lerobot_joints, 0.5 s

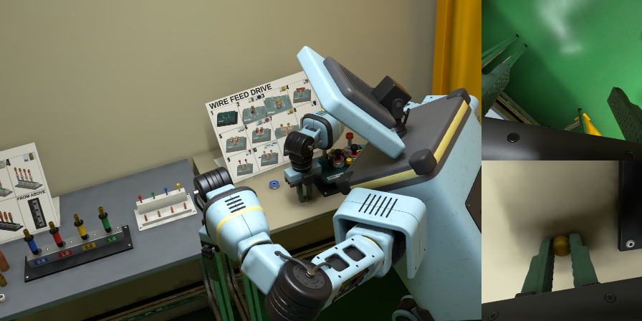R joints 111 33 -87 110 -98 91 114, 462 -115 14, 0 0 -100, -60 -80 1, 19. L joints 27 109 25 116 117 -100 33, 373 421 248, 0 0 -100, 0 100 0, 110. Torso joints 359. Base. Camera -248 1123 1118, 51 -67 -54, -84 -53 -14
{"right_j1.pos": 111.2, "right_j2.pos": 32.7, "right_j3.pos": -87.3, "right_j4.pos": 110.0, "right_j5.pos": -98.0, "right_j6.pos": 90.7, "right_j7.pos": 113.9, "right_grip.pos": 17, "left_j1.pos": 27.2, "left_j2.pos": 109.3, "left_j3.pos": 25.2, "left_j4.pos": 115.8, "left_j5.pos": 117.0, "left_j6.pos": -99.8, "left_j7.pos": 33.1, "left_grip.pos": 100, "t1.pos": 359.3, "forward.pos": 0.0, "left.pos": 0.0, "turn_left.pos": 0.0}

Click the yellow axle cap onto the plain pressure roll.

{"right_j1.pos": 113.0, "right_j2.pos": 33.0, "right_j3.pos": -85.7, "right_j4.pos": 110.7, "right_j5.pos": -95.6, "right_j6.pos": 92.7, "right_j7.pos": 114.2, "right_grip.pos": 0, "left_j1.pos": 27.2, "left_j2.pos": 109.2, "left_j3.pos": 25.2, "left_j4.pos": 115.8, "left_j5.pos": 117.0, "left_j6.pos": -99.9, "left_j7.pos": 33.1, "left_grip.pos": 100, "t1.pos": 359.3, "forward.pos": 0.0, "left.pos": -0.1, "turn_left.pos": 0.0}
